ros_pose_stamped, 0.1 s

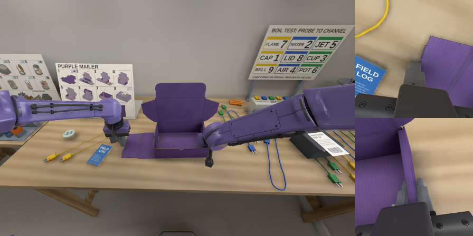R 504 -127 26, 54 -1 -84, 3 -100 2, 13. L 505 261 13, 0 3 -100, 11 -99 -3, 0. Base. Head 0 43. Camera 130 2 522, 73 0 -68, 0 -100 0
right_pose: {position: {x: 0.5041, y: -0.1269, z: 0.0262}, orientation: {x: 0.959, y: 0.016, z: 0.282, w: 0.008}}
right_gripper: {position: 0.0134}
left_pose: {position: {x: 0.5054, y: 0.2614, z: 0.0132}, orientation: {x: -0.998, y: -0.055, z: 0.001, w: 0.017}}
left_gripper: {position: 0.0000}
base: {forward: 0.0000, left: 0.0000, turn_left: 0.000}
head: {pan: 0.000, tilt: 0.749}

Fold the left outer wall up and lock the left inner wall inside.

right_pose: {position: {x: 0.5072, y: -0.1277, z: 0.0190}, orientation: {x: 0.957, y: 0.017, z: 0.290, w: 0.022}}
right_gripper: {position: 0.0045}
left_pose: {position: {x: 0.5074, y: 0.2556, z: 0.0287}, orientation: {x: -0.998, y: -0.055, z: 0.001, w: -0.027}}
